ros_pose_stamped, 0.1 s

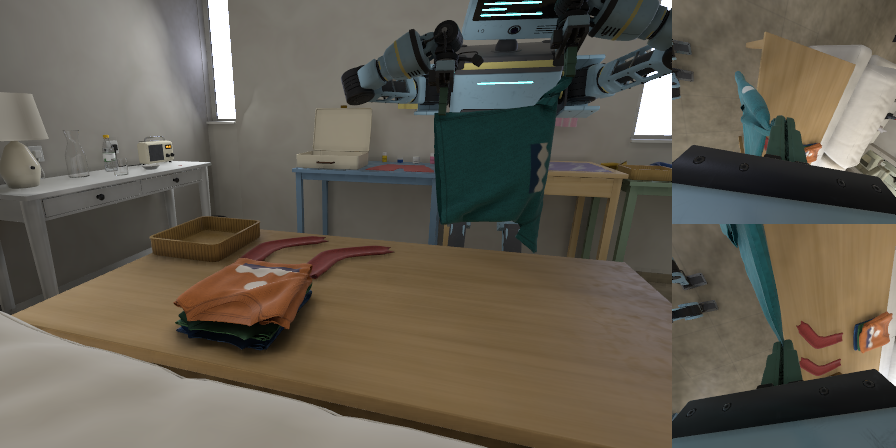R 429 -180 369, 29 0 -96, 96 0 29, 2. L 425 123 460, 42 -1 -91, 91 0 42, 2. Base. Camera 1579 -133 354, -92 -29 -27, -30 95 0
right_pose: {position: {x: 0.4288, y: -0.1804, z: 0.3687}, orientation: {x: 0.700, y: 0.699, z: 0.103, w: 0.104}}
right_gripper: {position: 0.0024}
left_pose: {position: {x: 0.4246, y: 0.1233, z: 0.4595}, orientation: {x: 0.691, y: 0.690, z: 0.150, w: 0.155}}
left_gripper: {position: 0.0019}
base: {forward: 0.0000, left: 0.0000, turn_left: 0.000}

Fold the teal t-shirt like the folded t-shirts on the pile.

right_pose: {position: {x: 0.4295, y: -0.1803, z: 0.3814}, orientation: {x: 0.700, y: 0.699, z: 0.104, w: 0.102}}
right_gripper: {position: 0.0035}
left_pose: {position: {x: 0.4256, y: 0.1236, z: 0.4721}, orientation: {x: 0.691, y: 0.690, z: 0.150, w: 0.156}}
left_gripper: {position: 0.0024}
